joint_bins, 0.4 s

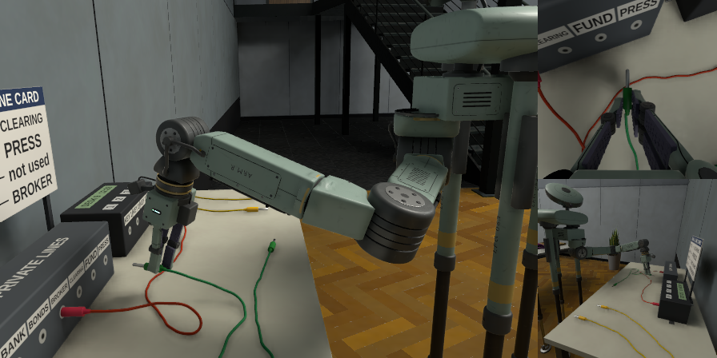R joints -69 85 72 97 95 91 -6, 776 177 74, 28 -11 -95, -34 -94 1, 14. Torso joints 618. Base. Camera 567 922 417, 0 -97 -25, -100 1 -2

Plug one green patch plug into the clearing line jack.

138 133 132 88 142 120 109 0 128 128 128 128
